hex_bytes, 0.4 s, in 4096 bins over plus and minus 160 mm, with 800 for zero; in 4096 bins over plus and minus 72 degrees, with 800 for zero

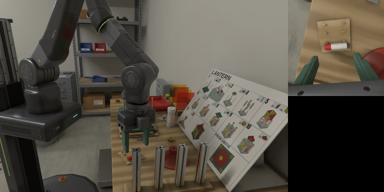R -15 342 512, 0 100 1, 83 0 56, 64. Base. Camera 406, 1 32 95, 100 -3 0

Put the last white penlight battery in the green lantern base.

7FA8028448008008006A2800800800
